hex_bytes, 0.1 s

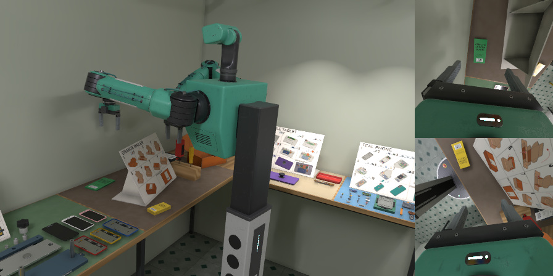R -138 482 1693, 0 100 0, -70 0 71, 80. L -499 471 1821, 0 100 1, 89 0 -47, 105. Base. Camera 801, 2 26 96, 100 -7 0

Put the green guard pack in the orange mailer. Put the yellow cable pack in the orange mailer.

7F280980380380880046E8107FB8038008008000B9800800800
